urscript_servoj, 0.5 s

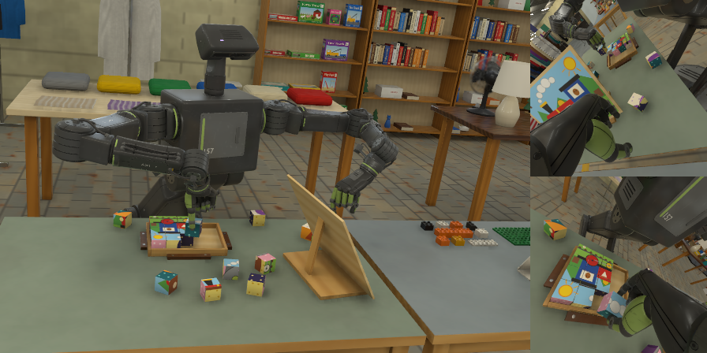R joints 96 59 -101 122 126 -77 -86, 285 -174 102, 3 2 -100, -79 61 -1, 22, tips 15 20 124, 15 72 125, 6 44 70, -10 41 63, -22 39 57. L joints 81 78 -83 108 122 -75 -70, 366 294 105, -1 0 -100, 9 100 0, 34, tips 15 -13 124, 15 -80 125, 6 -44 74, -10 -40 66, -21 -39 59. Torso joints 320. Base. Camera 1544 -841 742, -77 54 -33, 54 83 11
servoj([1.6708, 1.0257, -1.7557, 2.1310, 2.1956, -1.3460, -1.5074]) # right
rq_move(195) # right
set_thumb([0.015, 0.020, 0.124]) # right
set_index([0.015, 0.072, 0.125]) # right
set_middle([0.006, 0.044, 0.070]) # right
set_ring([-0.010, 0.041, 0.063]) # right
set_little([-0.022, 0.039, 0.057]) # right
servoj([1.4194, 1.3557, -1.4525, 1.8811, 2.1337, -1.3024, -1.2216]) # left
rq_move(165) # left
set_thumb([0.015, -0.013, 0.124]) # left
set_index([0.015, -0.080, 0.125]) # left
set_middle([0.006, -0.044, 0.074]) # left
set_ring([-0.010, -0.040, 0.066]) # left
set_little([-0.021, -0.039, 0.059]) # left
set_torso([0.320])
set_base([0.000, 0.000, 0.0000])

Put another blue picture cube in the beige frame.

servoj([1.6426, 0.9566, -1.7613, 2.1357, 2.1774, -1.4419, -1.7105]) # right
rq_move(234) # right
set_thumb([0.015, 0.024, 0.124]) # right
set_index([0.015, 0.069, 0.125]) # right
set_middle([0.006, 0.044, 0.071]) # right
set_ring([-0.010, 0.041, 0.064]) # right
set_little([-0.021, 0.039, 0.057]) # right
servoj([1.3990, 1.3549, -1.4419, 1.8802, 2.1283, -1.2969, -1.2261]) # left
set_thumb([0.015, -0.012, 0.124]) # left
set_little([-0.021, -0.039, 0.058]) # left
set_torso([0.323])
